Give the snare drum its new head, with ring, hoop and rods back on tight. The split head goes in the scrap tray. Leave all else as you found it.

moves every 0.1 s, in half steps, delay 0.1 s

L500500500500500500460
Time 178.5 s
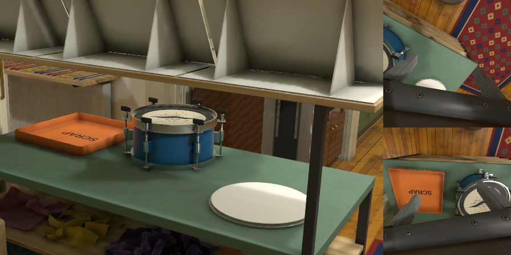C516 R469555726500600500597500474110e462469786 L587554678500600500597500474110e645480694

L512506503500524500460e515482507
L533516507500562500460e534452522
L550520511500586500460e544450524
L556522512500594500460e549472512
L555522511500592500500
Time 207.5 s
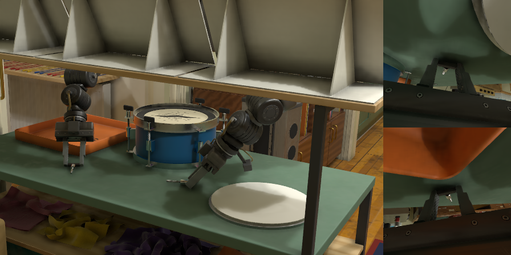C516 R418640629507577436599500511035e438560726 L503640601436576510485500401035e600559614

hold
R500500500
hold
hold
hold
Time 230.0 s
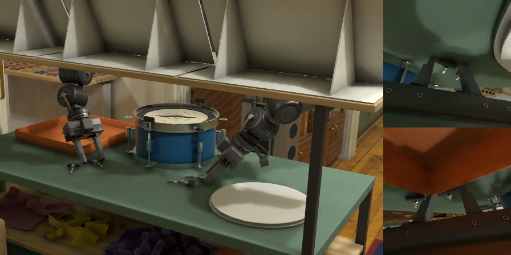C516 R431640640538577448581500559048e440559722 L515640611436576510485500401048e616564617

R507428519502498504497 L504418519488516500500e514456485
R516416539506494509497 L506396539477530499500e521442482
R519410548507492512500 L510386547472536499500
R522408547508492510500 L510384547472538499500
R521410545508494510500 L510388547472540499500
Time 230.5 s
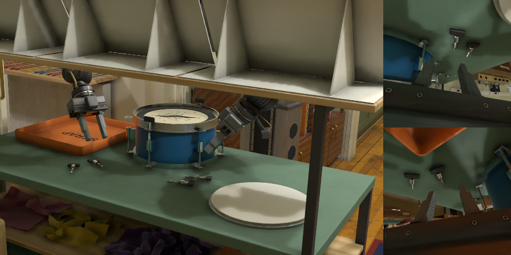C516 R433621646534581452579503561045e425552738 L516617618438578510467486407045e620551613

R521412545508494510500 L508392543471540501500
R521412545511492509500 L502400542471544501500
R523414546511492509500e480426513 L496418540468550498500
R529422547510492511500e479408518 L485442535462560500500
R538438548511490512500e487410513 L476464530458566502500e450462492
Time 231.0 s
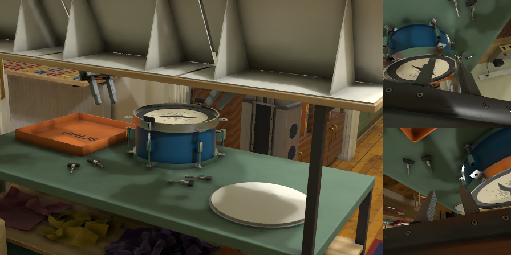C516 R439597658528587460575506566045e417538747 L518590630443581511435463434045e617535610

R552456552514490511500e495422504 L469484523456572502500e442472494
R564472555514490511500e502428497 L464496519454576501500e435478494
R575488557516488512500e509434487 L459500519456578502500e434480496
R582500557516488512500e518446471 L461500520457578504500
R587508553515488514500e527450458 L461500520457580504500
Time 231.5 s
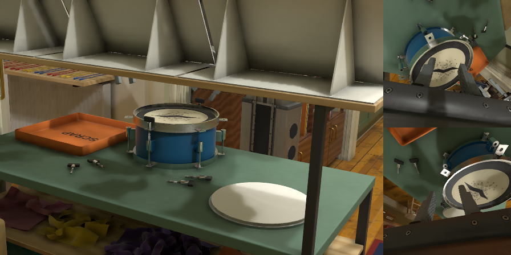C516 R453586673520594471568508573045e415517748 L509585636450585514415449508045e602528608

R590512548516488512500e535454446 L461500520457582504500
R591518544514490511500e541472436 L462502518459582505500
R592522538514490511500e549472427 L460502517462582504500
R594524534513490509500e562466421 L455508511463582505500
R593524533513492509500 L446514499465582506500
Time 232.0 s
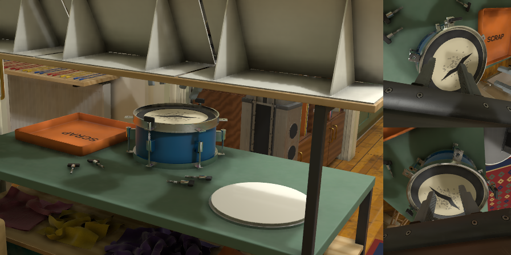C516 R478590686510598485559506581045e425506733 L498586641459590516453464581045e584522610

R593524533513492509500 L435526487468584506500
R594526532512490508500e582498420 L422536474468586506500
R594526532512490508500e600482422 L413546461469586508500
R587522532512492508500e604482431 L414548457473580509500
R555512521e564496460 L446530470482550505500
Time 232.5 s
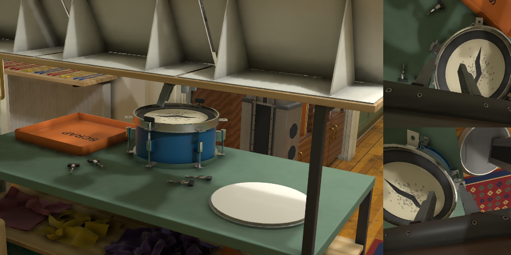C516 R503596694503600497552502586045e448502711 L479594636467593518529492595045e562520617

R519504507502498501500e518504487 L481508488
hold
L499500502499500502500
hold
hold
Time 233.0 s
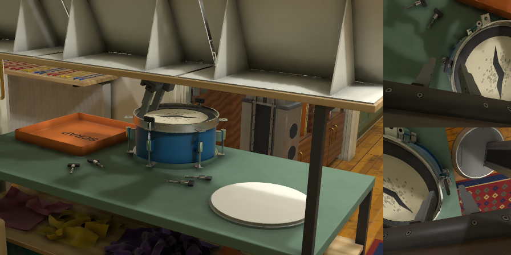C516 R510598697500600500550500587045e456502706 L472598633469593518550500587045e554520622

R500524500500500500477 L503526499500498500477
R499546502 L502548501500496500500
R499536502 L502538501
hold
hold
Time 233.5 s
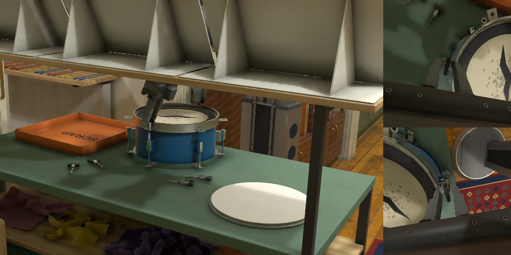C516 R510605697500600500550500587022e456508705 L472605633468593517548500587022e554524621

hold
hold
hold
hold
hold
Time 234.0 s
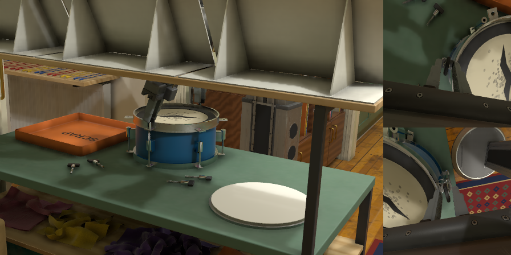C516 R510605697500600500550500587022e456508704 L472604633468593517548500587022e554524621

R500500500500502500478 L500500500500500500478
hold
hold
hold
hold
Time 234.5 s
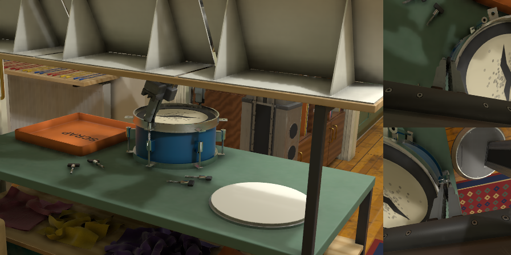C516 R510605697500600500551500586006e456508705 L472604633468593517549500587006e554524621

hold
R500500500500492500500 L498500499500492500500
R498500499500454500500 L498500499500454500500
R498500499500412500500 L499500497501412498500
R498500499499394502500e506490499 L499500497501392498500
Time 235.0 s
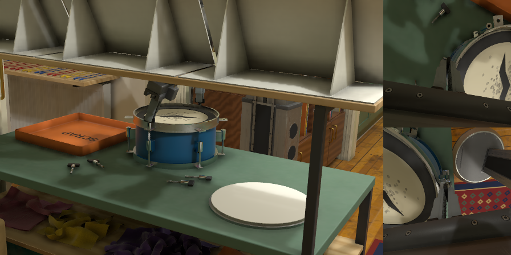C516 R510605697501600500530500595006e456508705 L472604633465593510528500596006e555525621

R500500500499398502500 L499500497500396500500
R500500500499436502500 L498500499500436500500
R500500500500476500500 L498500499502478501500
hold
hold
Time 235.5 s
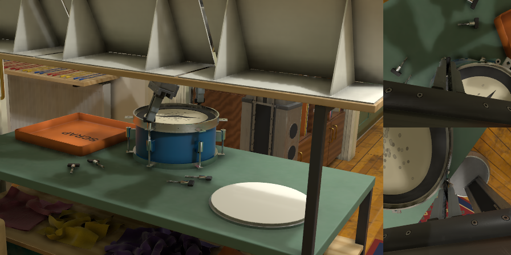C516 R510605697500600500471500596006e456507705 L472604632466593489469500595006e553528622

R500500500500500500540 L498500499500500500540
hold
hold
hold
hold
